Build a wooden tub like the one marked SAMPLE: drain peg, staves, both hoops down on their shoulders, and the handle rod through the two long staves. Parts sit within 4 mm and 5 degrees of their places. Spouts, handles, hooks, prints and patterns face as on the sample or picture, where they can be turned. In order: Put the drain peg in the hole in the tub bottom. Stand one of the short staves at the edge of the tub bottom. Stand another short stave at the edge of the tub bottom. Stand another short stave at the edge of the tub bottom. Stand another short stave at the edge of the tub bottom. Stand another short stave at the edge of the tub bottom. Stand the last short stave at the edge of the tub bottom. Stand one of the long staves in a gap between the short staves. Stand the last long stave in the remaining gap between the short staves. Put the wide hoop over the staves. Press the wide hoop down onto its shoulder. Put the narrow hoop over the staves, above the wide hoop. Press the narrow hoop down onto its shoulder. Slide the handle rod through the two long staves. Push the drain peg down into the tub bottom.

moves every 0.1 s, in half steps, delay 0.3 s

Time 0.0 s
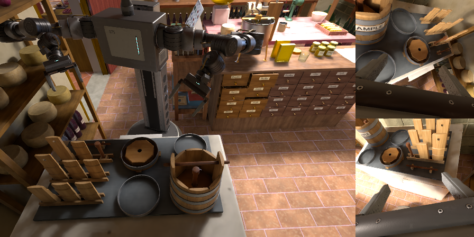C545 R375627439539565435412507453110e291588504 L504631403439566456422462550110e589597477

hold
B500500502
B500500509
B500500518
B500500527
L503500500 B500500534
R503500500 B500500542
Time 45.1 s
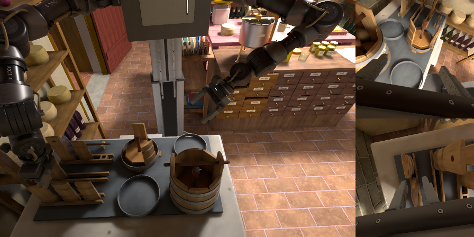C545 R382653336472596499494499600031e388551385 L519632397427564478472500596110e625559428

R500500500
hold
hold
R500516500
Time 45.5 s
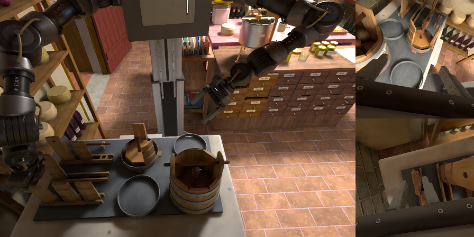C545 R374654332463593500498500600031e394555383 L519632396426564478472500596110e625559428

R501532501
R501540501
R500536500
R500522500
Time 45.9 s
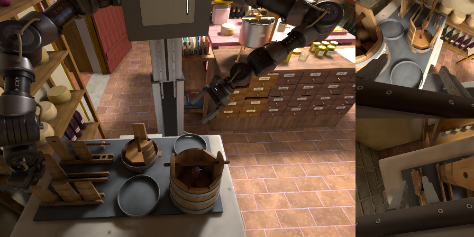C545 R374655333463593499498500600031e394556383 L519632397426564478472500596110e625559428

hold
R500500500
R501500501500500500469
hold
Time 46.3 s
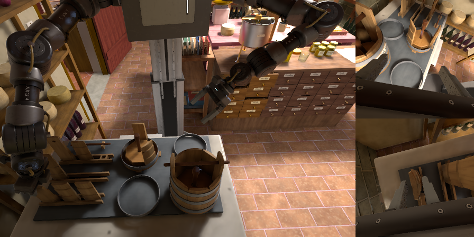C545 R375662333463593499498500600031e398562383 L519632396426564478472500596110e625559428

hold
hold
hold
hold
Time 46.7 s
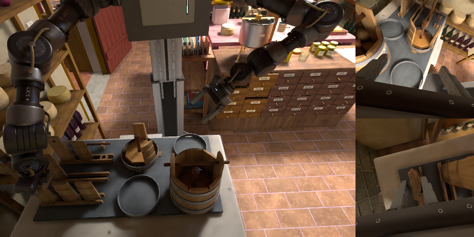C545 R375662333463593499498500600020e398562383 L519632397426564478472500596110e625559428

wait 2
R500478500
R500452503499498501500
R502428516500492500500e435442512
R508420535500482500500
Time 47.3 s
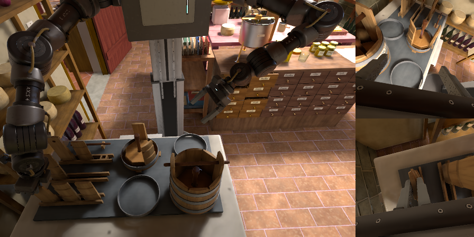C545 R375661333463593499498500600011e397561383 L519632396426564478472500596110e625559428

R519428552500472500500
R538448565500464500500
R562468566501462499500e456458522
R584480560503462500500e486468506
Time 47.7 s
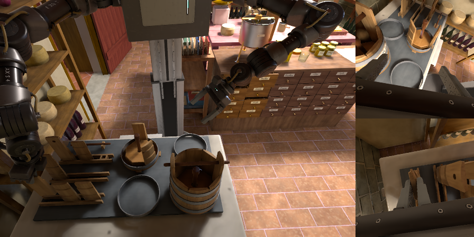C545 R376648337462592496489500599011e386551386 L519632396426564478472500596110e625559428

R600486555503464500500e511478491
R607490554501466501500
R603498558501468501500
R598500562501470499500
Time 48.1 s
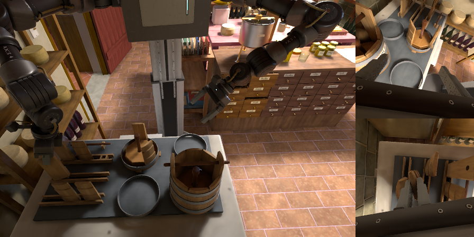C545 R392641350465593485461500592011e377541390 L519632396426564478472500596110e625558428

R592504569501474499500e552498472
R586508575501478499500e570490468
R579514582500482500500e589490463
R573518588501484501500e594508466
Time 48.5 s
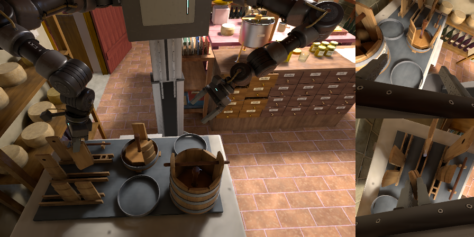C545 R412641363469593478442500582011e385541385 L519632397426564478472500596110e625559428

R566520592501486501500e607512467
R559522594503488500500e620516477
R555522595501490499500e638512481
R552520590500492500500e641526489
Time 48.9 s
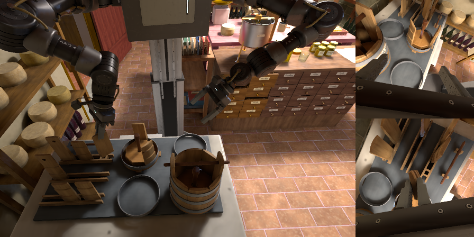C545 R425644378472592475434500575011e399541380 L520632397426564478472500596110e625559428

R543514570500494500500e613532501
R529512551501494501500e588524507
R515506525e550506504
Re518500501
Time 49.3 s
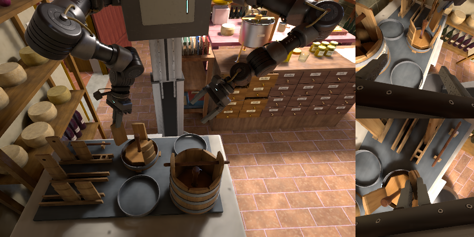C545 R437648398474593473428500570011e431547376 L520632397426564478472500596110e625559428

hold
hold
hold
R511502491
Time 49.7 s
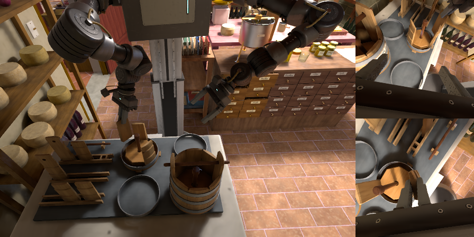C545 R439649401474593473427500568011e437547377 L520632397426564478472500596110e625558428

R518504484500502500500
R518510484
R510518490501500499500
R504522496
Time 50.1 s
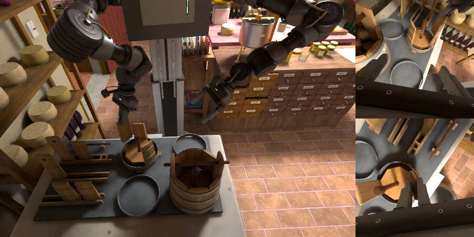C545 R440650400474593473427500569011e437547377 L519632397426564478472500596110e625559428

R500524497
R500524500
R499524501
R500524503
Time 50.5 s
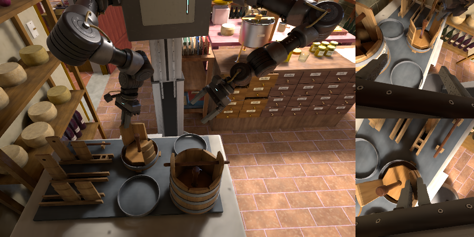C545 R442653398474593474428499569011e436549377 L519632397426564478472500596110e625559428

R500522500
R500514500
hold
hold
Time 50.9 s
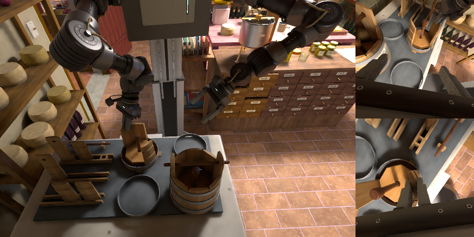C545 R442658398474593474428500569011e435554377 L520632397426564478472500596110e625559428

R500500500
hold
hold
hold
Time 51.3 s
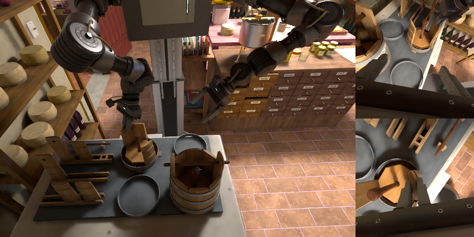C545 R442659398474593474428500569011e435555378 L519632397426564478472500596110e625559428

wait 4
R500500500500500500520
hold
hold
hold
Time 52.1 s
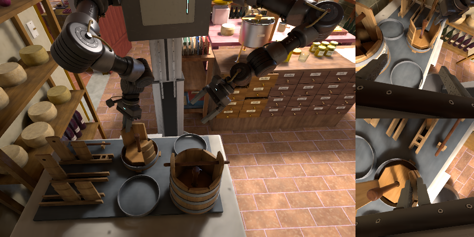C545 R442659398474593474428499569011e435555378 L519632397426564478472500596110e625559428

hold
hold
hold
hold
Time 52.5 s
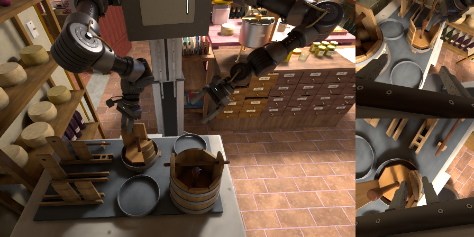C545 R442659398474593474428499569031e435555378 L519632397426564478472500596110e625559428

R499478499
R499458499501502499500
R494454494508508491500
R491464489517512483500
R488478483521516476500e350464505
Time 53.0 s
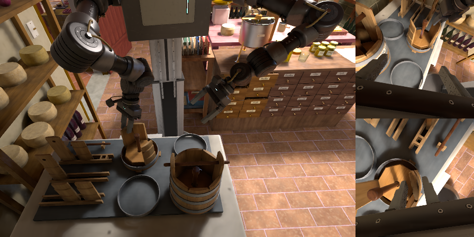C545 R442658398474593474428499569031e435554377 L519632397426564478472500596110e625559428

R487488479522518474500e338492521
R485492475521520473500e341508535
R484494473521522473500e354514545
R478494471517526474500e372508549
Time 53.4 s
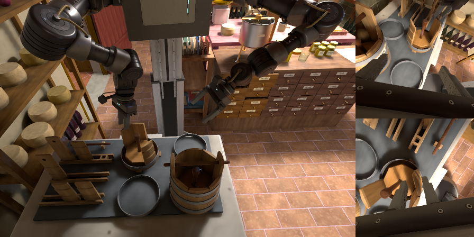C545 R441650395484598486434500575031e409545378 L520632397426564478472500596110e625558428

R467494471512528479500
R446498472507532487500
R426504476501534499500
R416508483495534511500
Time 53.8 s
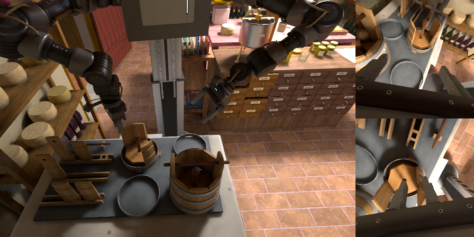C545 R438649391499600499445500584031e388546384 L519632397426564478472500596110e625558428

R416510488492530523500
R425510491491524530500
R431510491492520534500e527496481
R439510491492518537500
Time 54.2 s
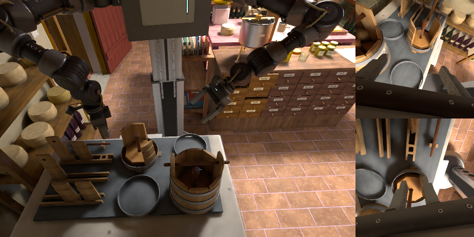C545 R424649386501600501466500594031e373546392 L519632397426564478472500596110e625559428

R442508491492518537500
R445508491493516535500e555506470
R445508491495516537500e562508468
R449506492498514537500e565516471
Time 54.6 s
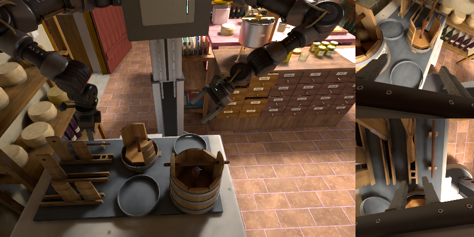C545 R410652384479598496481500598031e377546390 L519632397426564478472500596110e625559428

R455504495498512534500e559520477
R465502496498510528500e552516481
R475502498497508520500e542508485
R487500499499504510500e524504493
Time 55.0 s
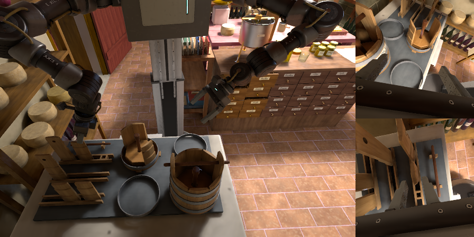C545 R398653382455589497492500600031e388548384 L519632397426564478472500596110e625559428

hold
hold
hold
hold
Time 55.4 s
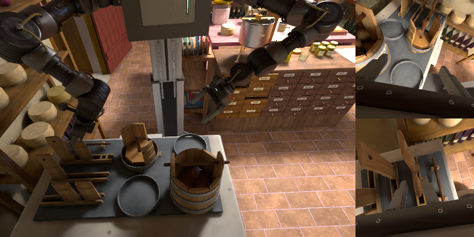C545 R393653381443582498498500600031e396550382 L520632396426564478472500596110e625558428

R500518500
R500534500
R499540501501500501500
R499536501
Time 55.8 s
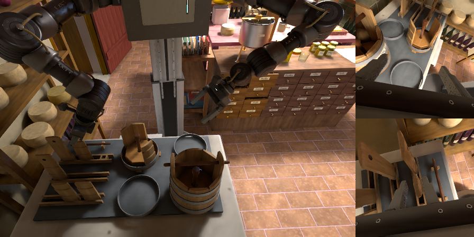C545 R393654381443582498497500600031e396550382 L519632397426564478472500596110e624558428

R500522500
R500508500
hold
R500500500500500500469
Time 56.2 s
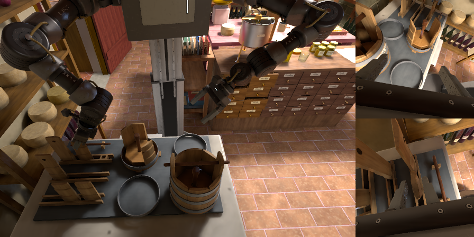C545 R393661381442582499498500600031e398556382 L519632397426564478472500596110e625558428

hold
R500500500
hold
hold
hold
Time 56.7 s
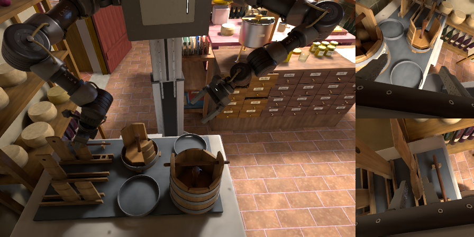C545 R393662381442582499498500600028e398557382 L519632397426564478472500596110e625558428

hold
hold
R500474500
R501448501500498497500
R508424500500490494500
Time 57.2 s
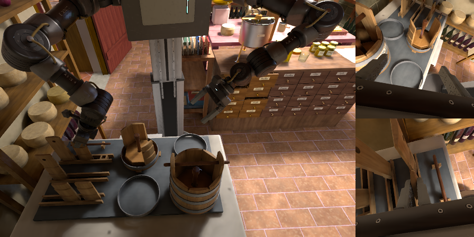C545 R393662381442582499498500600011e398557382 L519632397426564478472500596110e625558428

R517414500500482492500e483416497
R525416500501472487500e493404499
R530426501503466486500
R535436501505464486500
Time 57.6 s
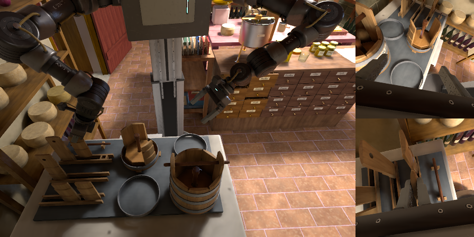C545 R394651381445583496493500600011e394550382 L519632396426564478472500596110e624558428

R540442499505462486500
R548450499507462484500
R561456501507462484500
R575464500507462487500
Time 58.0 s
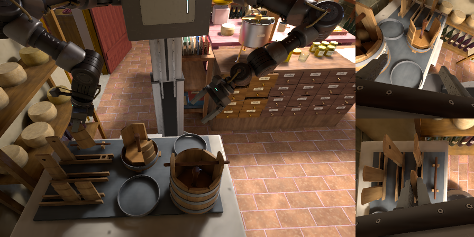C545 R401636381455588486470500595011e391533383 L520632397426564478472500596110e624558428

R586470500507462490500e531470491
R593476499507460490500e545474488
R600480500507460490500e554478485
R609484500507460493500e569484481
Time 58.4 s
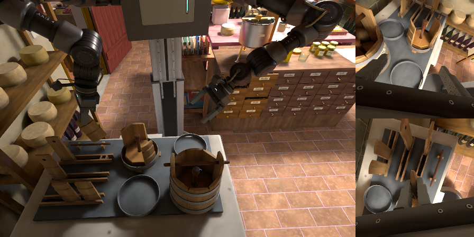C545 R413628381469593480445500584011e390525384 L519632397426564478472500596110e624558428

R612488500507460493500e578490483
R615492500506460494500
R617494500504460496500
R612498503504458499500
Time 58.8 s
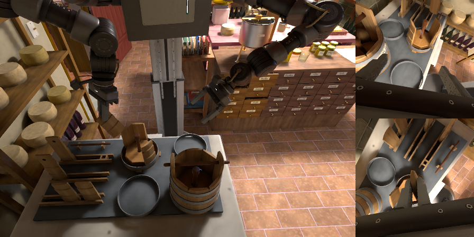C545 R437624381482596478422500562011e406520380 L519632397426564478472500596110e625559428

R605502504501458499500
R591506507499458499500
R579510510499460499500e564510498
R564514512497460500500e558510501
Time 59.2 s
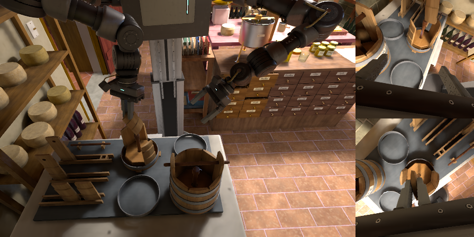C545 R457623381489597476409499541011e419520378 L520632397426564478472500596110e625559428

R554518513494458500500
R541520518493458499500
R531522519492460500500
R519526521490462499500
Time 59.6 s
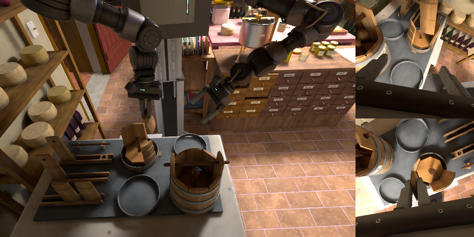C545 R472626383496596473401499513011e432522378 L519632397426564478472500596110e625559428

R509530523489460497500
R498532525489460497500
R490534527487462496500e486560492
R485536530486462495500
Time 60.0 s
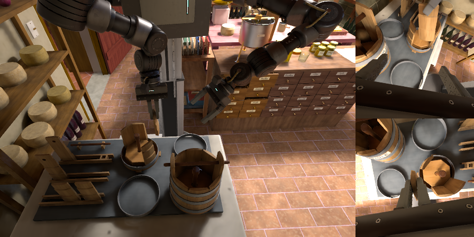C545 R478631387505594467401500484011e439528377 L520632397426564478472500596110e625559428

R482538530487462493500
R482538530487462493500
R483536531487464490500
R488530530490468490500
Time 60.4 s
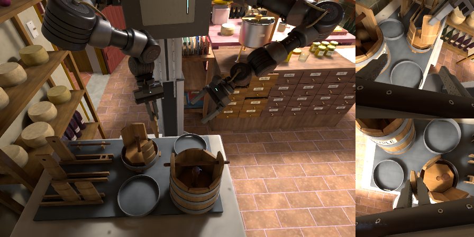C545 R477638393518590461409500458011e436539376 L520632397426564478472500596110e625558428

R490524524491474492500e338614543
R492520520491478492500e321618572
R492518517493480493500e326616596
R492512511493482493500e346600610
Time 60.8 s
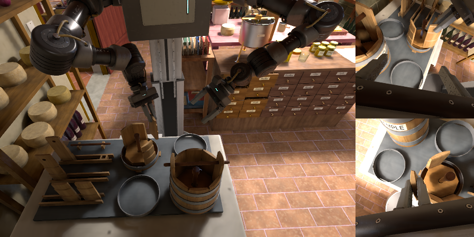C545 R474645398532586460422500438011e418557378 L520632397426564478472500596110e625559428

R492504506494488494500e392570591
Re444534552
hold
hold
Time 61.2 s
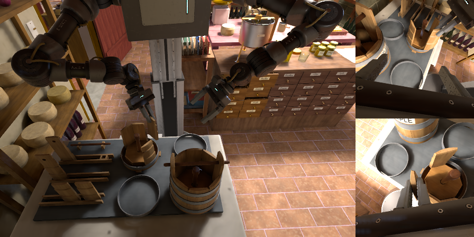C545 R472649402540583461431500428011e387578394 L519632397426564478472500596110e625558428

hold
hold
R496500499
R490504490
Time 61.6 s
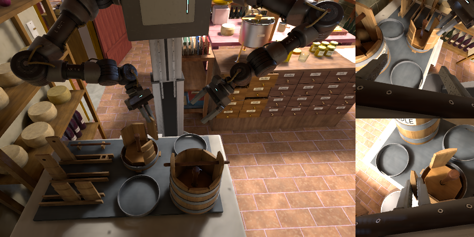C545 R472649402542582461431500427011e380583400 L520632397426564478472500596110e625558428

R484508485500498497500
R484512485
R487518487
R494522494499500499500
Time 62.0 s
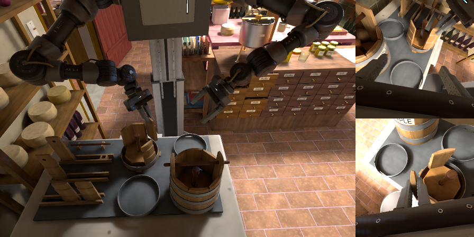C545 R470650400542582461432500427011e376583403 L519632397426564478472500596110e624558428

R499524499
R500524500
R500524500
R500524500
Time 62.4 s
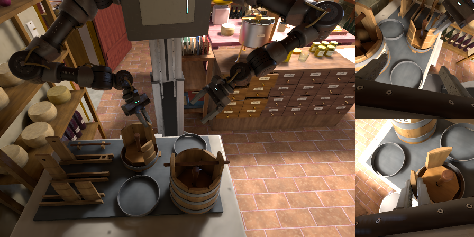C545 R468653398543581461432501427011e372586408 L519632397426564478472500596110e625558428

R499522501
R499514499
hold
R500502500
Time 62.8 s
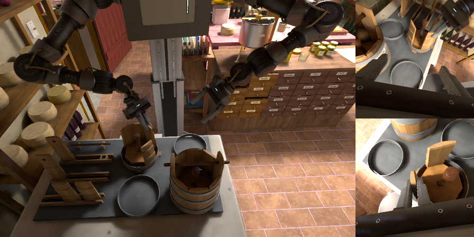C545 R468658398543581461432501427011e371590412 L519632397426564478472500596110e625558428

hold
hold
R499500499
hold
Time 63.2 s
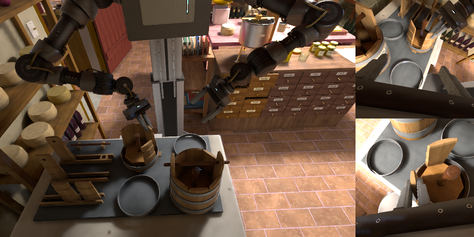C545 R468659398543581461432501427011e371591413 L520632397426564478472500596110e624558428

R500500500500500500500
R500500500
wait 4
R500500500500500500520
hold
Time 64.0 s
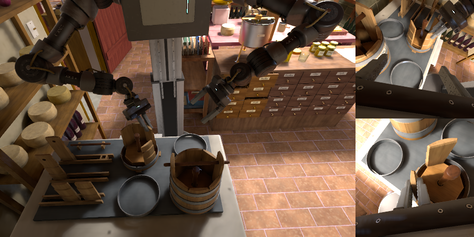C545 R468659398543581461432501427011e371591413 L519632397426564478472500596110e625558428

hold
hold
hold
hold
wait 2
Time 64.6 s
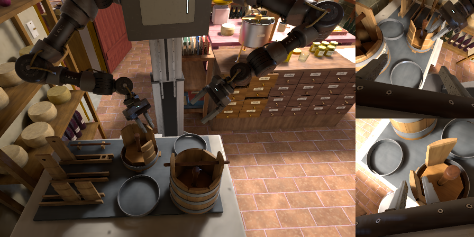C545 R468659398543581461432501427031e371591413 L519632397426564478472500596110e625558428

R500478500
R496454496499498501500
R478442473499492501500
R458448448500484500500
R441464426501476501500
R431482416501468501500
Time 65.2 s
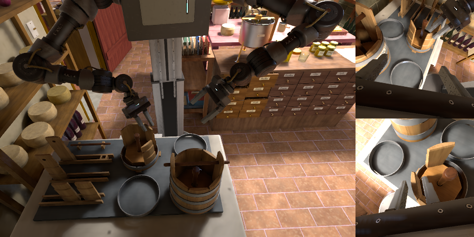C545 R468653398544581461433501426031e370584409 L519632397426564478472500596110e625558428

R428494413500464500500
R429500412500462500500
R431504413500462500500
R432506412500462500500e500466486
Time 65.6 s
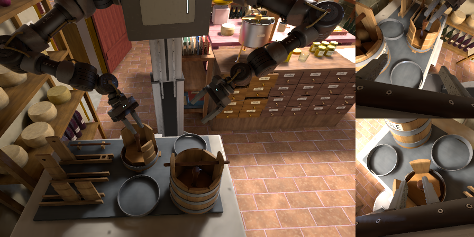C545 R458647385548582468445500417031e362572409 L520632397426564478472500596110e625558428

R431510413500462500500
R429512415499464501500
R429514415500468500500
R429514415500472500500
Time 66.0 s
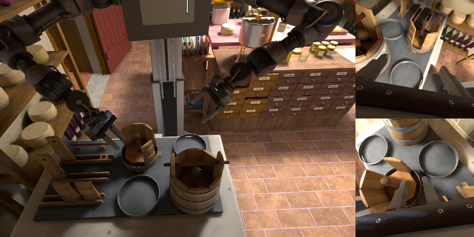C545 R443648367555582482468500405031e358564410 L519632397426564478472500596110e625558428

R432516415500476500500
R435516420499480501500
R448512436499486501500
R461510454500492503500
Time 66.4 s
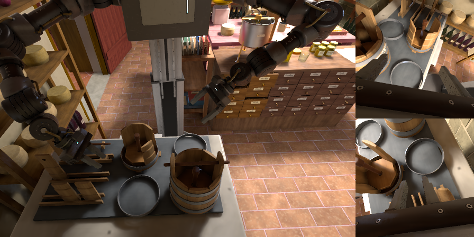C545 R429651350558581495491500400031e365561402 L519632397427564478471500596110e625558428

R480506475500496503500
hold
hold
hold
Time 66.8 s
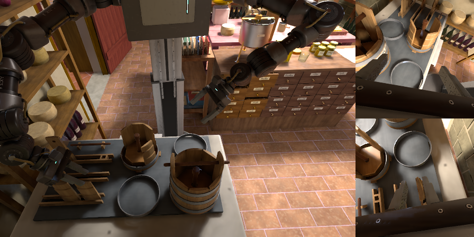C545 R418653336558581502502500400031e378562392 L519632396426564478471500596110e624558428

hold
R500516500
R500532500
R501542501
